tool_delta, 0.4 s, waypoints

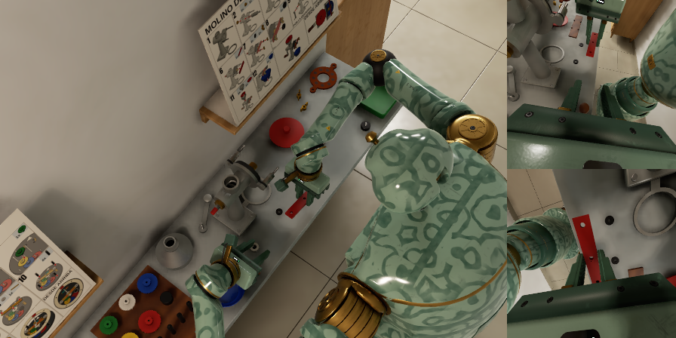R 41 1449 686, -5 99 -13, -76 4 65, 23. L -82 1382 518, 50 61 62, 78 0 -63, 37. Base. Camera 2315, -6 88 47, 100 7 0

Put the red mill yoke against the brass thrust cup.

R476504460506536538477 L500500500 B500500500
